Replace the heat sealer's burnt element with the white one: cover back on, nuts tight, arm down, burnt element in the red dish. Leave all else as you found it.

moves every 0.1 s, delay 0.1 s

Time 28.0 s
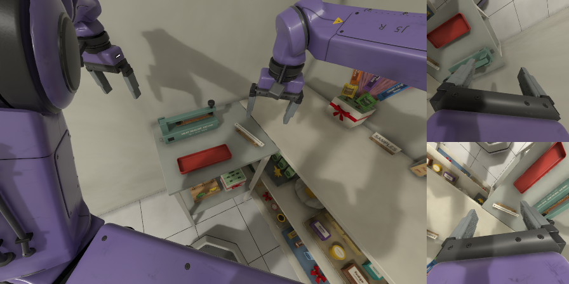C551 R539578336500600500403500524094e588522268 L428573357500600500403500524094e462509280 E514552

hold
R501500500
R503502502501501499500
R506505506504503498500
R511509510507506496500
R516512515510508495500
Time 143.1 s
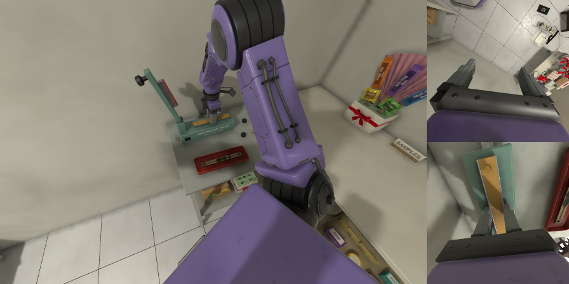C551 R498629385500600500537500407028e512520322 L357572233500600500430500429094e440509224 E455552

R500498500
R500488500
R502478501500499500500
R516470505500494500500e512488492
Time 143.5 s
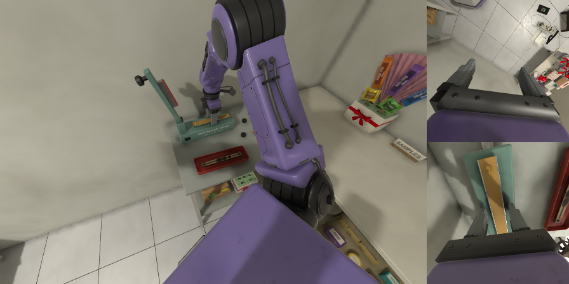C551 R498627385500600500537500407046e513520321 L357572233500600500430500429094e440509224 E455552

R534470511500489500500
R553478517500485500500
R566488521499483500500
R573495524500482500500
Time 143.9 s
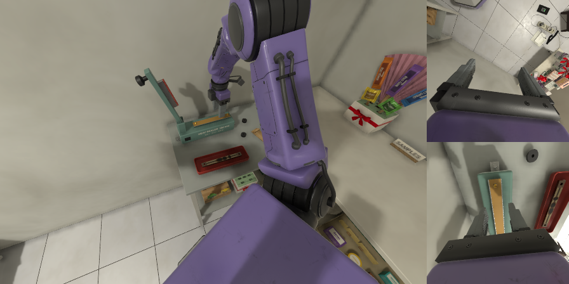C551 R508619389500600500547500412046e519516320 L357573234500600500430500429094e440509224 E455552

R575501524500482500500e545504519
R572512522500481500500e542511521
R564524520500480499500e538517524
R546535514500482499500e529520524
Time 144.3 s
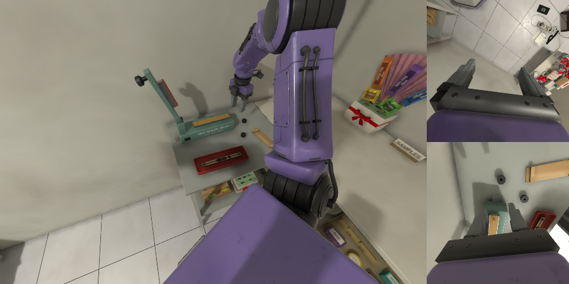C551 R531620396499600500564500423046e533517326 L357572233500600500430500429094e440509224 E455552

R528538509500486499500e518520521
R513530504501491500500
hold
R500506499501498500500
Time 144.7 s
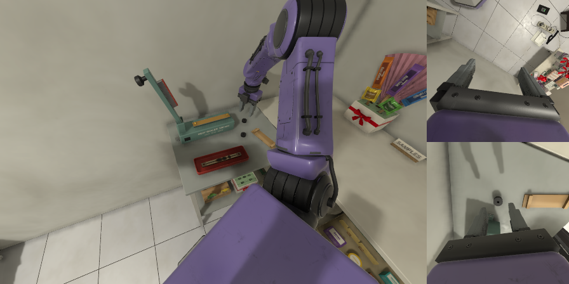C551 R540630399500600500575500434046e540523333 L357572233500600500430500429094e440509224 E455552

R500501499
hold
hold
R500515500
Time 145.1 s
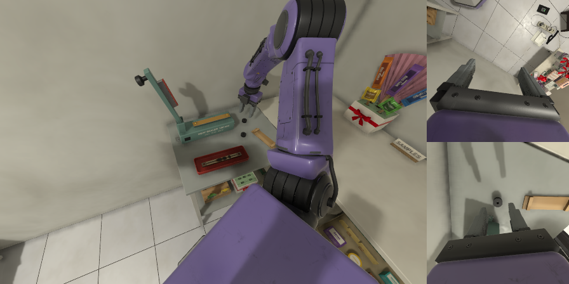C551 R541631399500600500576500434046e541523334 L357572233500600500430500429094e440509224 E455552

R500528500
R500535500
R500532500
R500524500
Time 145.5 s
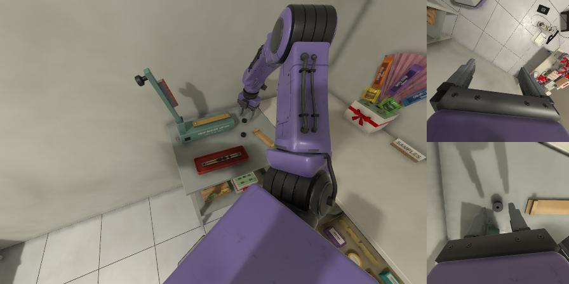C551 R541639399500600500575500434046e541527336 L357572233500600500430500429094e440509224 E455552

R500516499
hold
hold
hold
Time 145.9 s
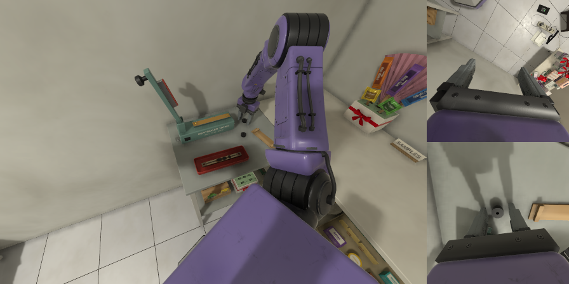C551 R541644399500600500575500434046e541530339 L357572233500600500430500429094e440509224 E455552

hold
hold
R500500500500500500470
hold
hold
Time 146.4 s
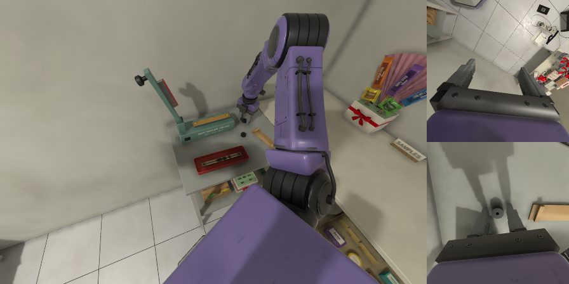C551 R541644399500600500575500434025e541530339 L357572233500600500430500429094e440509224 E455552

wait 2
R500497500
R500493500
R500487500
R500479500500498500500
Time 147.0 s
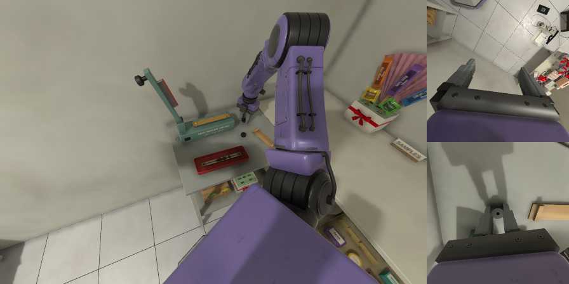C551 R541643399500600500575500434025e541530339 L357572233500600500430500429094e440509224 E455552

R500464500500488500500
R498449499499474500500e509476479
R488440496499460500500
R475439492500450499500
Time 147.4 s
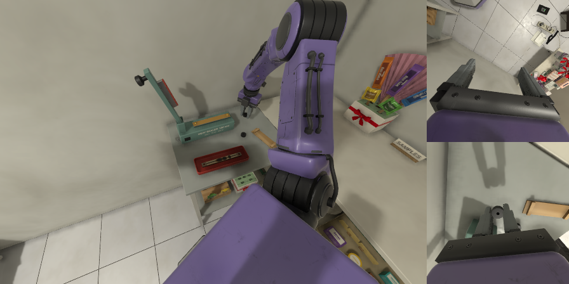C551 R540632399500600500585500447025e543525335 L357572233500600500430500429094e440509224 E455552

R457453487500447500500
R443470484500448500500
R442489484499454500500
R450501487500462500500
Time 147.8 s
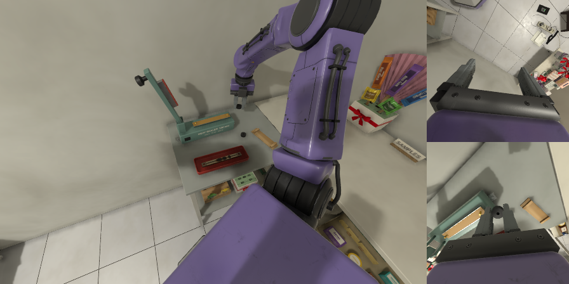C551 R527617395500600500600500500025e545518327 L357572234500600500430500429094e440509224 E455552

R467510491500475500500
R482514495
R493513498
R498510499500498501500
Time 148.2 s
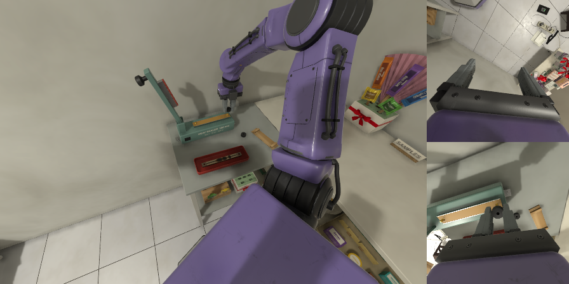C551 R517620392500600500596500527025e543518328 L357572233500600500430500429094e440509224 E455552

R500506500
R500503500
hold
hold
